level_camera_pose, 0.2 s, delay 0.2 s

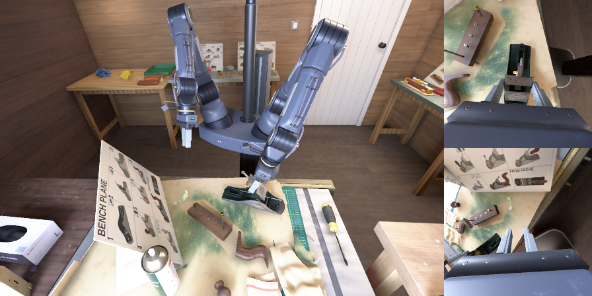R -168 478 685, -8 90 -42, -54 32 78, 24. L 94 562 534, -32 94 12, 35 0 94, 59. Base. Camera 670, -3 59 80, 100 5 0
R458619421492590458446532578024 L523641384468594512535500594059 B500500500

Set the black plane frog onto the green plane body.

R458619421492590458446531578024 L523643384468594512535500594049
